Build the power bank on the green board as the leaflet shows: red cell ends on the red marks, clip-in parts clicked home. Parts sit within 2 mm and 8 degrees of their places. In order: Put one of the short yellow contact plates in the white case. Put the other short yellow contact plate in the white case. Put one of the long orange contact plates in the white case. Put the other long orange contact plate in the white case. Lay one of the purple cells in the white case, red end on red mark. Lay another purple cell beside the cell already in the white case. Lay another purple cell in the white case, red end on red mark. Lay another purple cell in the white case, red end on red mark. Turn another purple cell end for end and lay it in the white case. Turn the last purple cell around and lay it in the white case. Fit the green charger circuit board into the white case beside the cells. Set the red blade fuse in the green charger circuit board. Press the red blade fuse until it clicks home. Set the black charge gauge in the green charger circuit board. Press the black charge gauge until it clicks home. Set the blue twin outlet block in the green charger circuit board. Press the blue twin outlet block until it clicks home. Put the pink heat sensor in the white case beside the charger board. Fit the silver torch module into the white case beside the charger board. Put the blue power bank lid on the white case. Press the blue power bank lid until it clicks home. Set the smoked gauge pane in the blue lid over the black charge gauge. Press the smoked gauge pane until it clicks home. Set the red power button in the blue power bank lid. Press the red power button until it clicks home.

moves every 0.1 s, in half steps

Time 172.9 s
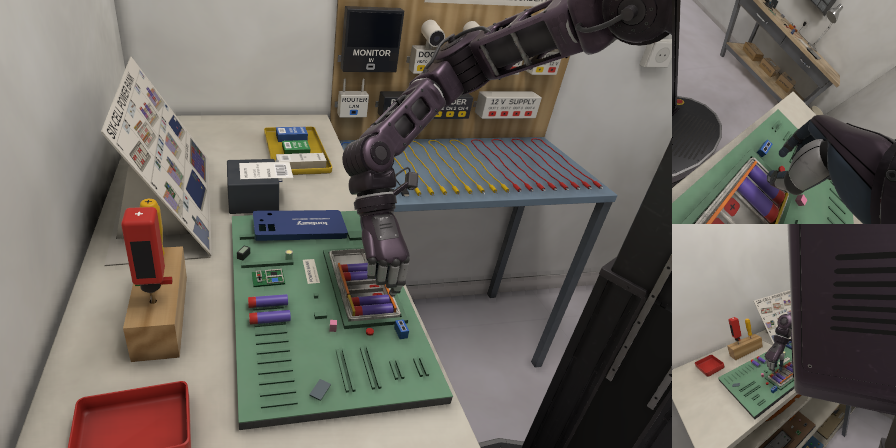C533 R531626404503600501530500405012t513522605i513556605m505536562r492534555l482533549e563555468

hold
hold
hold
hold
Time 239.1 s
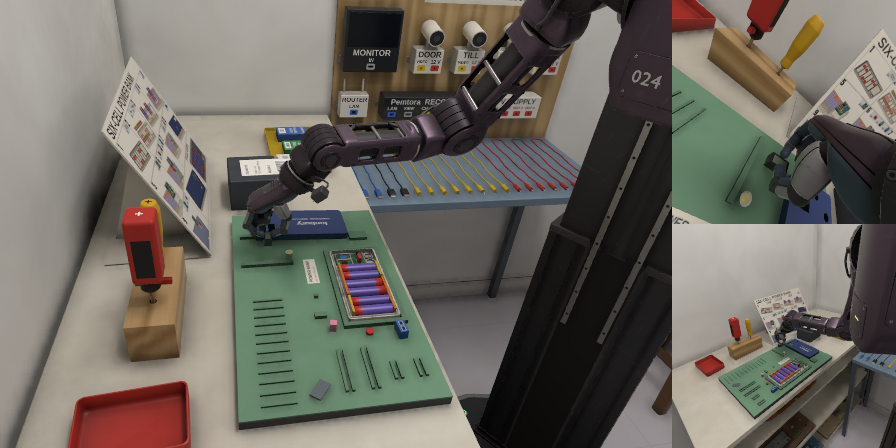C533 R478632441500600501400500493004t514526591i516548592m506537554r491535548l482534544e564585469

R574496493498402498500
R575496491498402498500
R575498491500402498500
R576500493498404498500
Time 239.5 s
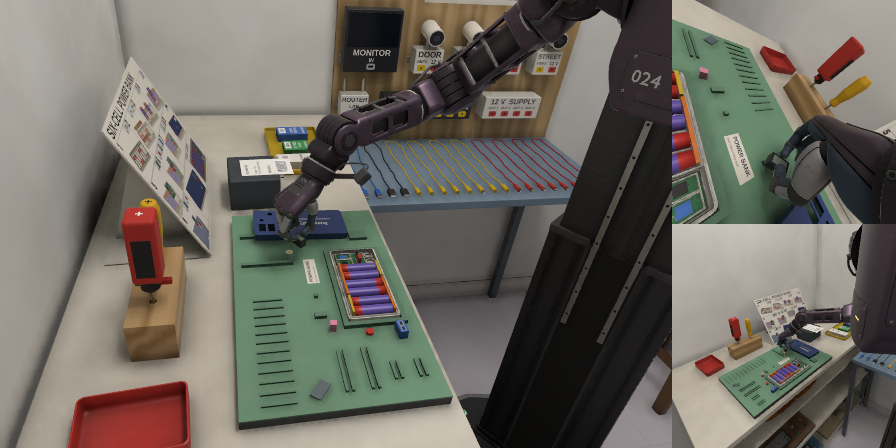C533 R494631439500600501430501429004t514526591i516548592m506537554r491535548l482534544e564573489

R574504493498404498500e469436549
R572504493498404498500e472456527
R569506491498406500500
R564508492500416500500
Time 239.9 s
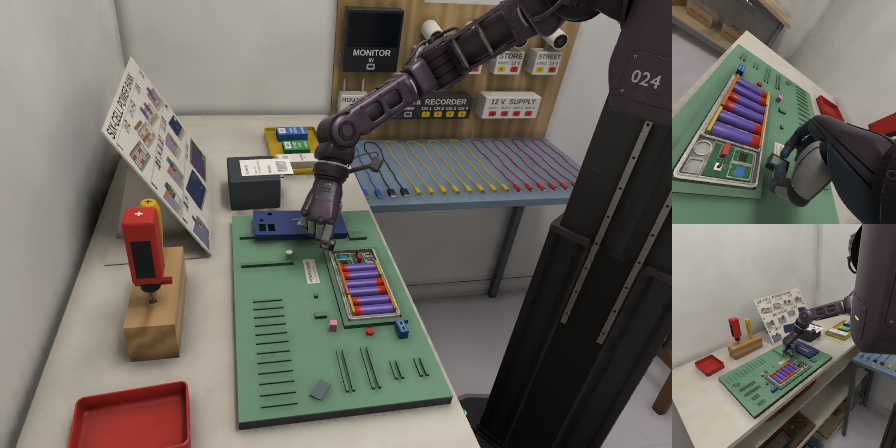C533 R508632438500600500485500401004t514526591i516548592m506537554r491535548l482534544e559564496

R556510493500426500500
R538512494500448498500
R524516498500466498500
R512518499500484498500
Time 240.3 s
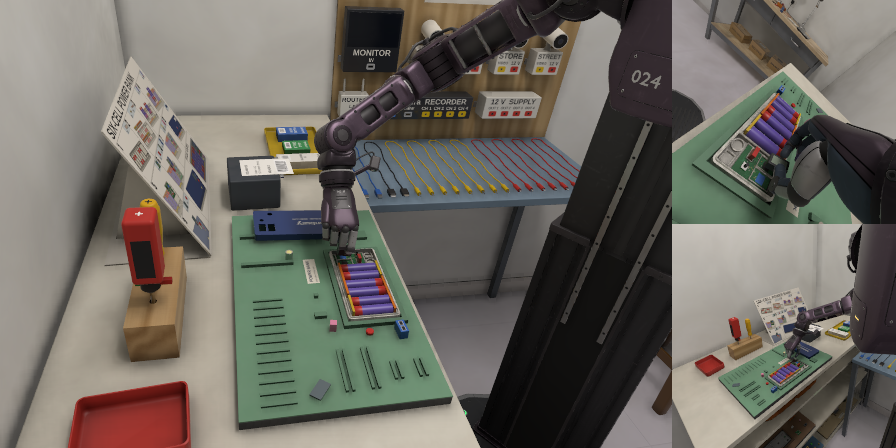C533 R514635437500600500516500401004t514526591i516548592m506537554r491535548l482534544e557564495

R506516497
R502510498
hold
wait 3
R502500498
